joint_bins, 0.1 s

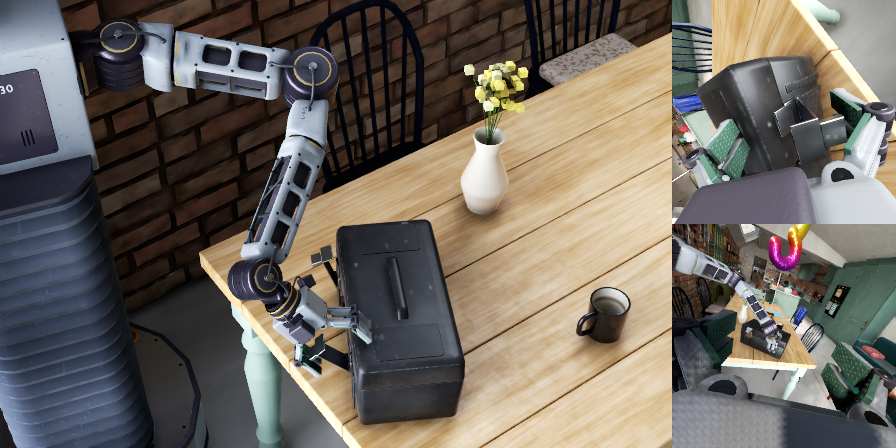R joints 27 23 -2 114 -73 82 -43, 507 -97 502, 1 100 -7, 100 0 3, 112. L joints 70 71 -97 108 34 -81 34, 550 507 136, 31 59 -74, -18 -73 -66, 112. Torso joints 407. Camera 1695 104 1621, -68 23 -69, 34 94 -2

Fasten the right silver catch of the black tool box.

128 128 128 128 128 128 128 255 130 132 131 128 138 133 122 180 128
